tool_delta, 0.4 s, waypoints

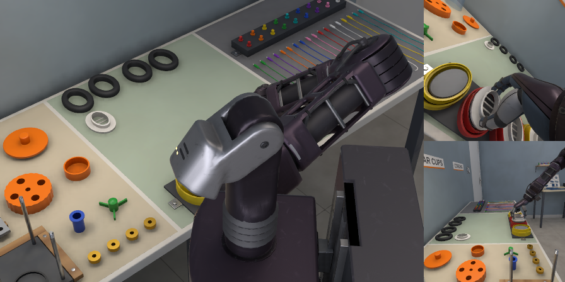R 29 993 1067, 0 100 0, -64 0 77, 55, tips 12 5 105, 20 73 106, 5 73 105, -8 36 47, -18 35 43. Base. Camera 1061, -1 67 74, 100 1 0

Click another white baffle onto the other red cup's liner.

R499500512500500500485t500511500i500495500m500495500r500500500l500500500
